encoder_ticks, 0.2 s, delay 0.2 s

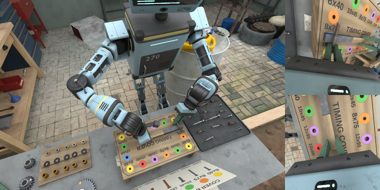R joints 95 51 -83 91 99 -72 127, 526 -238 135, 1 38 -92, 100 -1 0, 21. L joints 71 7 -53 90 -124 87 62, 500 -65 141, 10 -47 -88, -2 -88 47, 9. Torso joints 463. Base. Camera 806 -358 838, -61 20 -77, 34 94 -2
3134,2628,1105,3083,3175,1226,3489,21,2860,2129,1451,3072,641,3041,2755,9,463,0,0,2048

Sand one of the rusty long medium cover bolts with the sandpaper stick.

3134,2627,1105,3082,3175,1227,3489,0,2894,2024,1413,2959,609,3012,2772,0,463,0,0,2048
